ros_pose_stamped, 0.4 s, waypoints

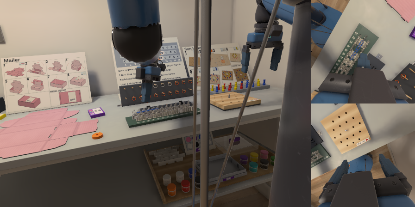R 435 -186 163, 14 0 -99, 0 -100 0, 94. L 430 240 78, -16 16 -97, 74 67 -1, 0. Base. Camera -223 172 250, 96 5 -28, 2 -100 -8
right_pose: {position: {x: 0.4348, y: -0.1865, z: 0.1634}, orientation: {x: 0.998, y: 0.002, z: 0.070, w: 0.001}}
right_gripper: {position: 0.0940}
left_pose: {position: {x: 0.4297, y: 0.2395, z: 0.0777}, orientation: {x: -0.402, y: -0.908, z: -0.043, w: 0.107}}
left_gripper: {position: 0.0000}
base: {forward: 0.0000, left: 0.0000, turn_left: 0.000}

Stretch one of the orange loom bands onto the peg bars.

right_pose: {position: {x: 0.4351, y: -0.1868, z: 0.1636}, orientation: {x: 0.998, y: 0.001, z: 0.065, w: -0.001}}
left_pose: {position: {x: 0.4150, y: 0.2244, z: 0.0815}, orientation: {x: -0.486, y: -0.860, z: -0.093, w: 0.123}}
base: {forward: 0.0001, left: 0.0000, turn_left: 0.000}
